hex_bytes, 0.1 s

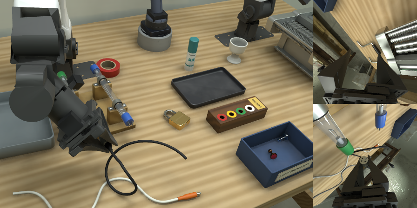R -36 521 470, 69 70 -21, 72 -59 37, 17. L 489 431 758, 19 88 -44, 34 36 87, 75. Camera 595, 7 66 75, 100 -10 0

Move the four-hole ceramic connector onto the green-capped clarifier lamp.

8187DA7FE77D7FE844E72800800800800800800000
